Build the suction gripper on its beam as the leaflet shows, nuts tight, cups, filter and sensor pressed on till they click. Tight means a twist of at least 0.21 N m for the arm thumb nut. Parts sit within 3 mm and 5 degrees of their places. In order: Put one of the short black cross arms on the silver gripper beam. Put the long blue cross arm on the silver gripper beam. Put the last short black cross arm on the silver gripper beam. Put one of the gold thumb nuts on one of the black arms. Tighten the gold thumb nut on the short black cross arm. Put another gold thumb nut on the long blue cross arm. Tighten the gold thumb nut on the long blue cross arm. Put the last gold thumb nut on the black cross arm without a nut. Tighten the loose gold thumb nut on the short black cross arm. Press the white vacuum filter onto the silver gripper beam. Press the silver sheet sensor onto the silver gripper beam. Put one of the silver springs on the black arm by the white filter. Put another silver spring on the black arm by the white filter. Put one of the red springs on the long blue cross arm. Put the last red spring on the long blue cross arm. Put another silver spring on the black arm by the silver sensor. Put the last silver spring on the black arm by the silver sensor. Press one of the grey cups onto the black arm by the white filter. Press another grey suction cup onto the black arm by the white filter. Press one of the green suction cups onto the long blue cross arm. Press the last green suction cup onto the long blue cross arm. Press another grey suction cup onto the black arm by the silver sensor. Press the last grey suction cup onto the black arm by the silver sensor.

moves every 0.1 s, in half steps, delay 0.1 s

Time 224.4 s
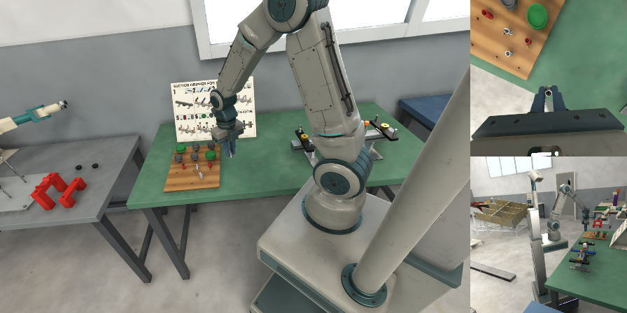C538 R484630416499600500581501559014e525508373

R628480517
R626480516
R626480516
R625482518
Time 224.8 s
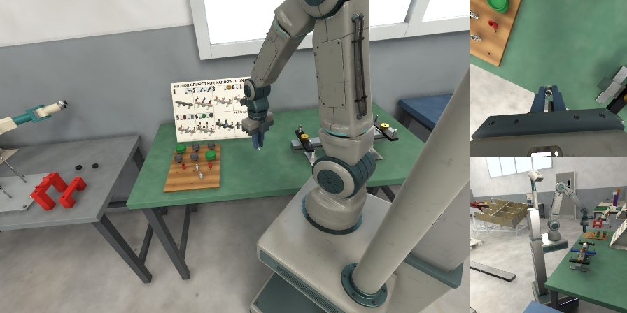C538 R508626419499600500581501559014e540503368

R625482518
R626480516
R623480517
R611484515
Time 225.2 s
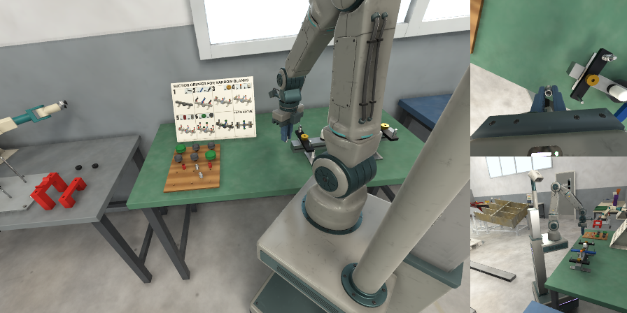C538 R538622423499600500581501559014e550501362

R592492513
R564502510
R540512509
R519510507
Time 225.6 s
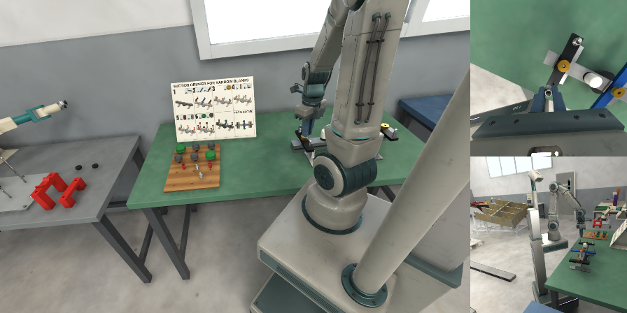C538 R555621425499600500581501559014e554501361

R505504503
hold
hold
hold
R501500498
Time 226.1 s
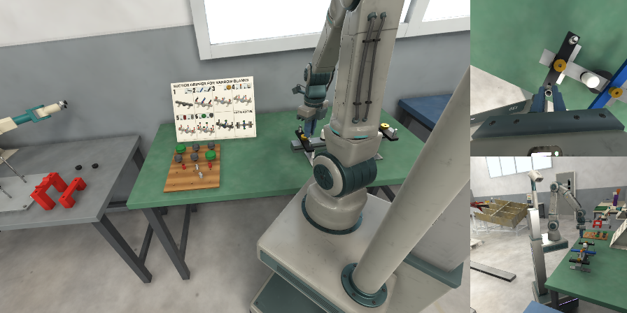C538 R557622425500600500581500559014e554501363

R505500494
R508502493
R508504493
R506504492
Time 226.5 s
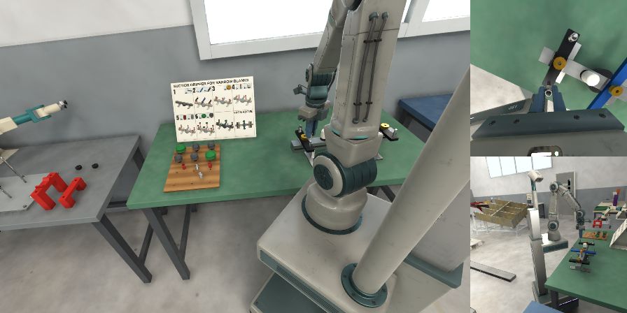C538 R558622424500600500581500559014e554501363

R503506495
R501510498
R500512500
R500512500
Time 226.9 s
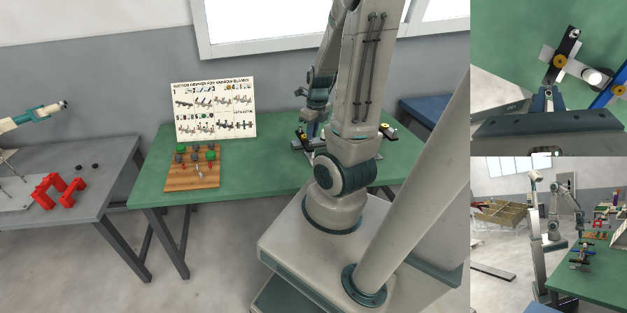C538 R559624423500600500581500559014e554501363

R500512500
R500512500
R500512500
R500512500
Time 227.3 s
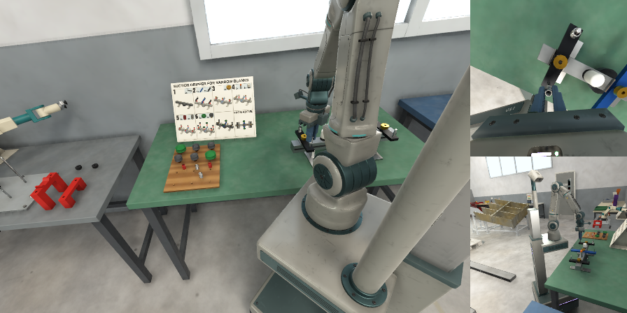C538 R559626423500600500581500559014e553501366

R500510500
R500510500
R500512500
R500512500
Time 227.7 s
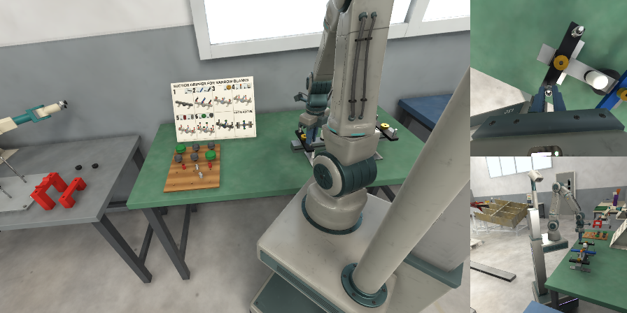C538 R559629423500600500581500559014e552502368

R500510500
R500510500
R500512500
R500512500
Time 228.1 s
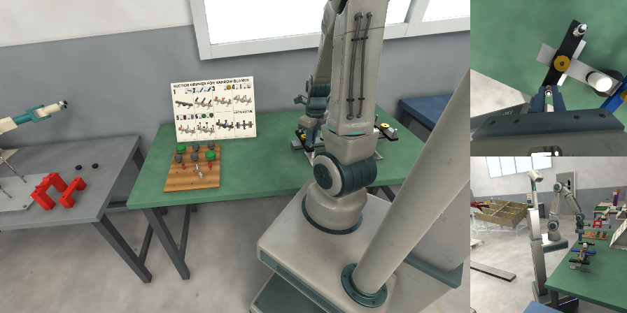C538 R559631423500600500581500559014e551502371

R500512500
R500510500
R500500500
hold
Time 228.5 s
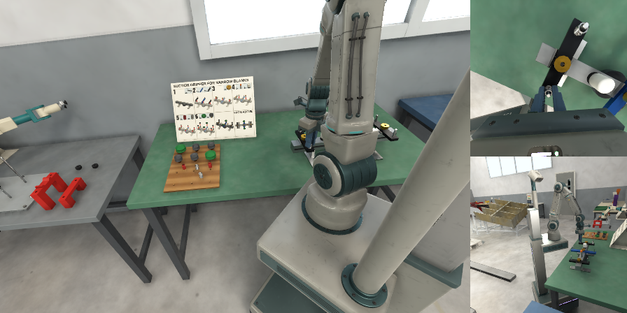C538 R559633423500600500581500559014e551503372

hold
hold
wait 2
R500500500500500500515
hold
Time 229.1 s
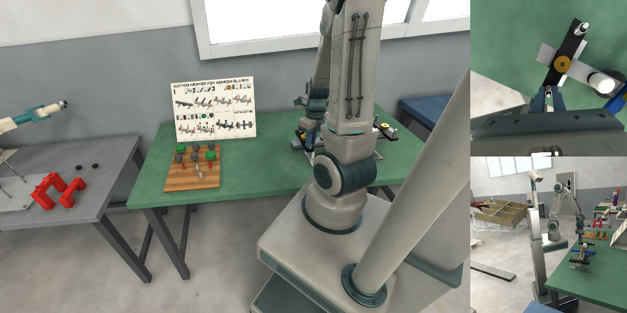C538 R559633423500600500581500559015e551503372

hold
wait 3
R500480500
R498460499
R487444500
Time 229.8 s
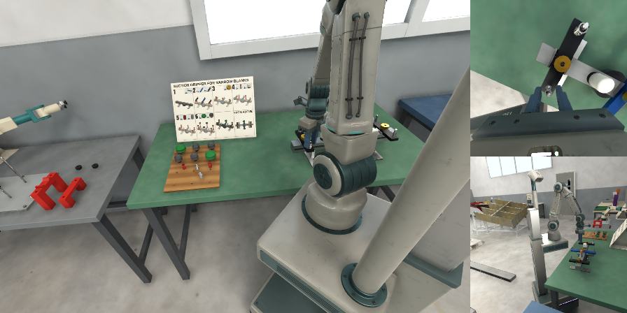C538 R559631423500600500581500559029e551502371

R470438503
R434452503
R402472504
R380492507
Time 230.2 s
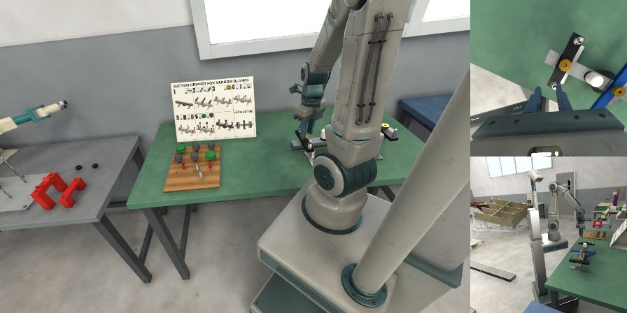C538 R551619424500600500581500559029e554500360

R376506507
R374516506
R374520506
R373524508
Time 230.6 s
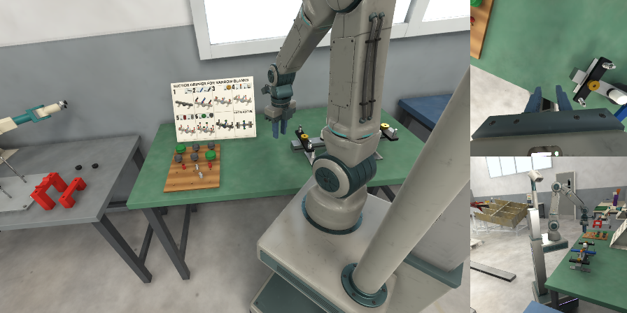C538 R525620425500600500581500559029e547501364

R374524506
R374524506
R374524506
R374524506
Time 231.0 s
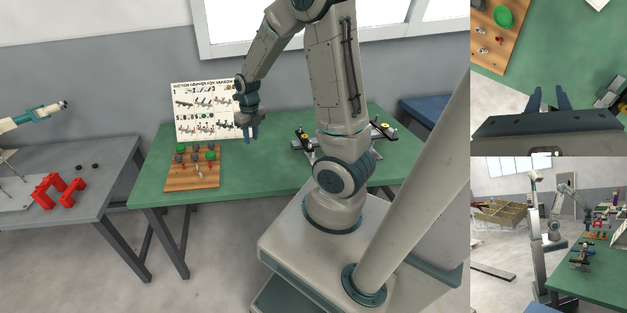C538 R501624426501600500581500559029e534505373

R374524506
R374524506
R376524507
R375524509
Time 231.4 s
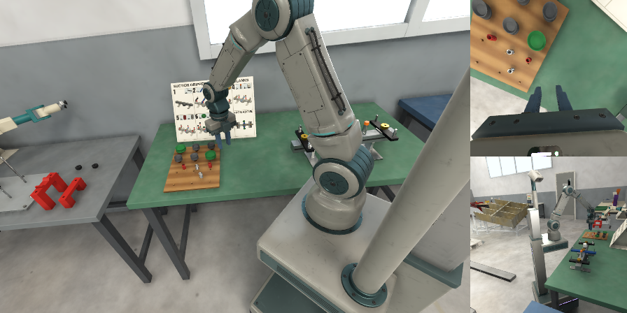C538 R471630428501600500581500559029e517513380

R376524507
R376526507
R381530505
R399536505
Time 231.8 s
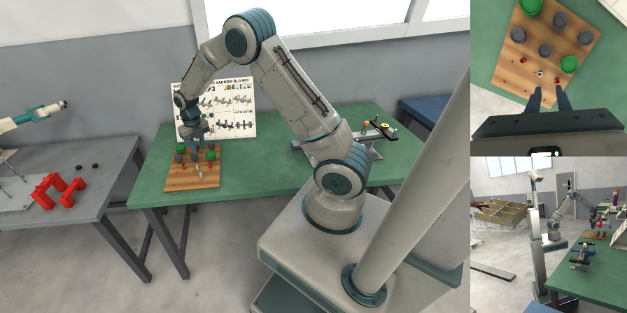C538 R444635429501600500581500559029e501525385

R421540505
R451540504
R474534503
R492520503
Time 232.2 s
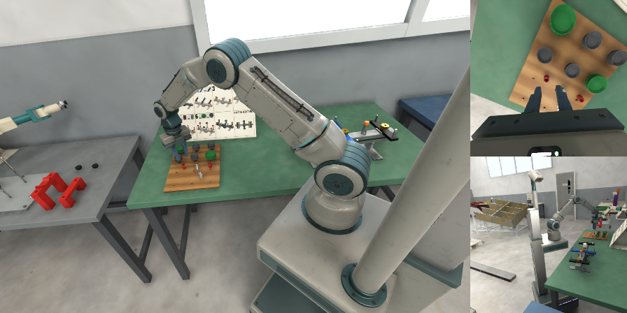C538 R426643430501600500581500559029e489539388

hold
hold
hold
hold
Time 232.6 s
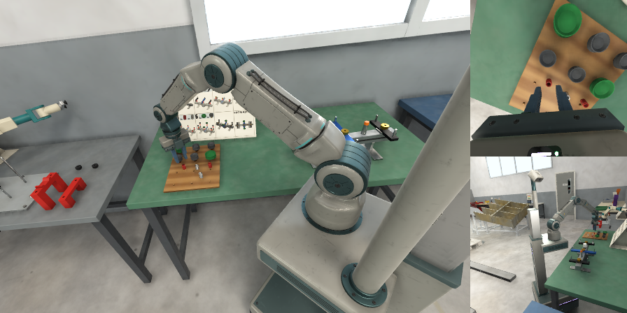C538 R425646430500600500581500559029e487540388

R502512501
R502524501
R499534502
R499538502
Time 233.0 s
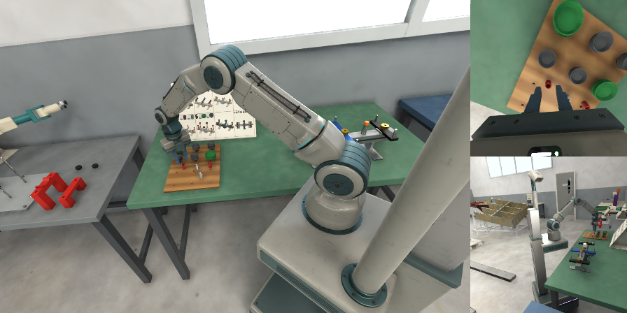C538 R426649430500600500581500559029e487542389

R500534500
R502526501
R500514500
hold
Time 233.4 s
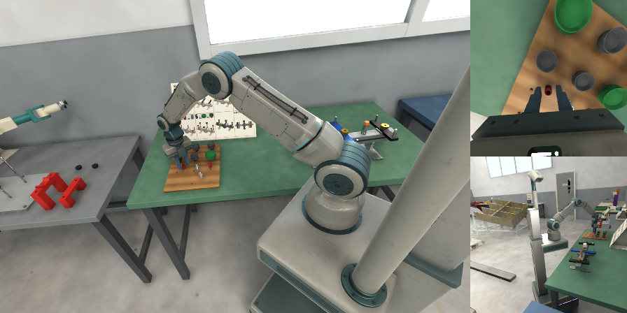C538 R425656431500600500581500559029e485545390

hold
hold
R500500500500500500471
hold
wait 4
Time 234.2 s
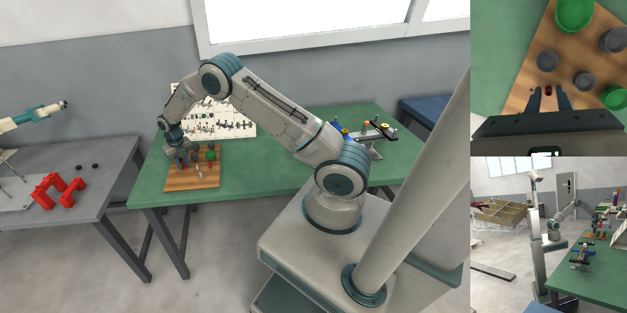C538 R425656431500600500581500559029e484546390

hold
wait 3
R502480501
R504460502
R518440509
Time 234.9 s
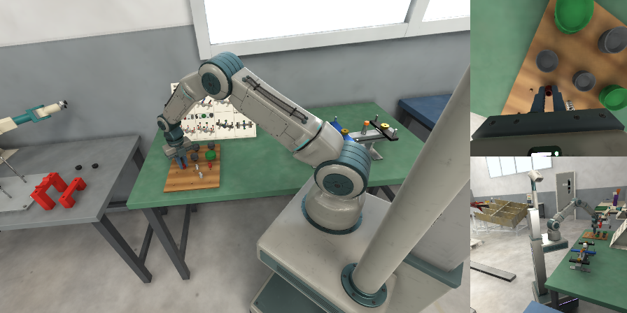C538 R425656431500600500581500559014e485545390

R538432517
R570436530
R592448539
R606462547
